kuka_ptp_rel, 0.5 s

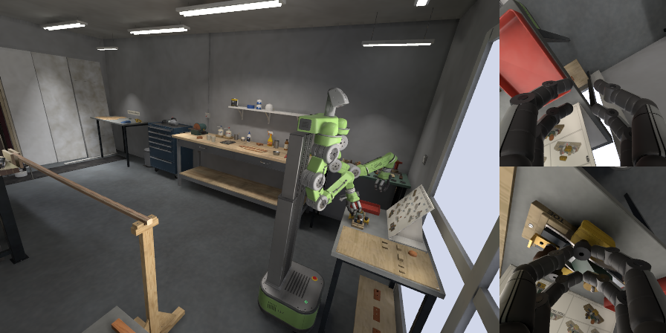R joints -65 -23 39 100 118 126 67, 302 102 58, 37 9 -92, -59 79 -16, 18, tips 18 -17 147, 18 16 147, -18 7 144, -18 -8 143. L joints 38 1 61 56 108 162 -53, 441 476 135, 0 0 -100, 54 84 0, 26, tips 18 21 146, 18 -21 147, -18 -21 147, -18 21 147. Torso joints 795. Base. Camera 278 -1433 766, -44 84 -32, 87 49 8

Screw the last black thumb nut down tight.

R: PTP_REL {A1 -0.69, A2 0.95, A3 -0.81, A4 -0.03, A5 -2.73, A6 1.79, A7 8.59}
R: GRIP(3.8)
R: SET_thumb({thumb_x -0.3, thumb_y -6.7, thumb_z 2.4})
R: SET_index({index_x 1.0, index_y 8.3, index_z 2.0})
R: SET_middle({middle_x 0.0, middle_y 1.2, middle_z 0.4})
R: SET_ring({ring_x 0.0, ring_y -1.3, ring_z 0.5})
L: GRIP(25.5)
